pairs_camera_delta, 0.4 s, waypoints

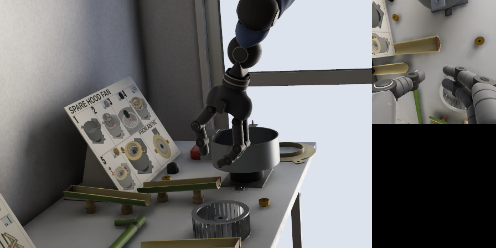R 69 69 1492, -23 88 41, 85 39 -36, 32, tips 0 -28 176, 15 27 178, -15 27 178. Base. Camera 1412, -9 -96 -26

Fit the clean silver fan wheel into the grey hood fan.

position x=-3 y=+87 z=-91 rotation rx=-9.6 ry=+3.9 rz=-18.5 thumb thumb_x=+0 thumb_y=-1 thumb_z=+0 index index_x=+0 index_y=+0 index_z=+0 middle middle_x=+0 middle_y=+0 middle_z=+0 | base forward=+0 left=+0 turn_left=+0.0
